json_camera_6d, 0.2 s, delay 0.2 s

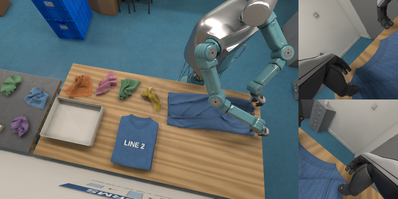R 762 234 1152, 1 37 93, 96 25 -10, 44, tips 15 17 124, 21 77 125, 4 76 126. L 797 33 1231, 1 37 93, -96 -24 11, 44, tips 15 -17 124, 21 -76 126, 4 -77 126. Base. Camera 1982, -1 -37 -93
{"right": {"position": [0.762, 0.234, 1.152], "rotation": [0.267, -0.897, 0.352, 0.964, 0.246, -0.104], "gripper": 0.044, "thumb": [0.015, 0.017, 0.124], "index": [0.021, 0.077, 0.125], "middle": [0.004, 0.076, 0.126]}, "left": {"position": [0.797, 0.033, 1.231], "rotation": [-0.266, 0.898, -0.351, -0.964, -0.242, 0.110], "gripper": 0.044, "thumb": [0.015, -0.017, 0.124], "index": [0.021, -0.076, 0.126], "middle": [0.004, -0.077, 0.126]}, "base": [0.000, 0.000, 0.000]}

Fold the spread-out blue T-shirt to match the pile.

{"right": {"position": [0.762, 0.236, 1.155], "rotation": [0.267, -0.897, 0.352, 0.964, 0.246, -0.105], "gripper": 0.044, "thumb": [0.016, 0.017, 0.124], "index": [0.021, 0.076, 0.125], "middle": [0.004, 0.076, 0.126]}, "left": {"position": [0.796, 0.034, 1.234], "rotation": [-0.266, 0.897, -0.352, -0.964, -0.243, 0.110], "gripper": 0.044, "thumb": [0.015, -0.017, 0.124], "index": [0.021, -0.076, 0.126], "middle": [0.004, -0.077, 0.126]}, "base": [0.000, 0.000, 0.000]}
